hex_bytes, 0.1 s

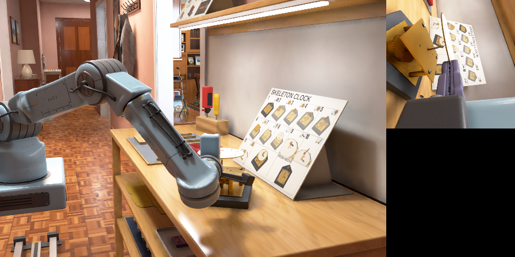R 58 260 963, 24 0 97, -1 -100 0, 0. Base. Camera 387, 0 19 98, 100 0 0

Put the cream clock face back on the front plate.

7FE7F182D80B826800FFF800800800
